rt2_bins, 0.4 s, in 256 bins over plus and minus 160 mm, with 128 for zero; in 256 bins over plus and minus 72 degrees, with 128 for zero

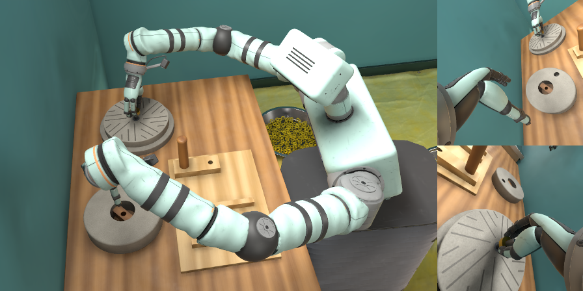R 659 -224 81, 3 0 -100, 39 92 1, 21, tips 12 20 104, 18 53 105, 4 55 105. L 685 198 256, 0 0 -100, -60 80 0, 80, tips 13 7 104, 18 -86 105, 3 -85 105. Base. Camera 501 785 1012, -6 -67 -74, -100 9 0

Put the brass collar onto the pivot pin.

0 128 128 121 128 128 128 236 128 128 128 128 128 128 128 128 128 128 128 128 128 128 128 3 128 128 128 128 128 128 128 128 128 128 128 128
